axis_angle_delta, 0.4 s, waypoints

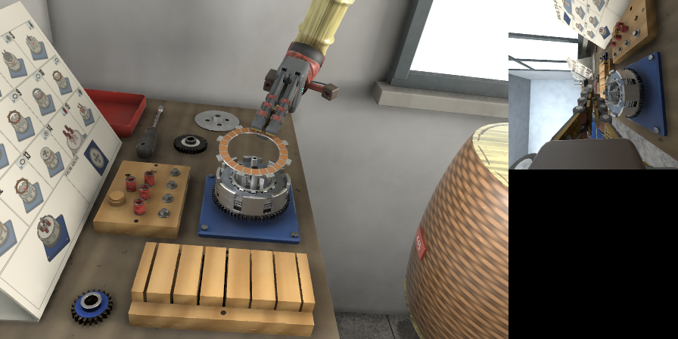R 499 -44 953, 12 98 -18, 6 -19 -98, 2. Base. Camera 432 551 1256, 11 -83 -55, -97 -20 12

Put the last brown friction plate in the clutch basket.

position: -0.9 -0.7 -3.2; rotation: 0.38 0.69 -0.61 6.1; gripper: 0.0
base: 0.0 0.0 0.0
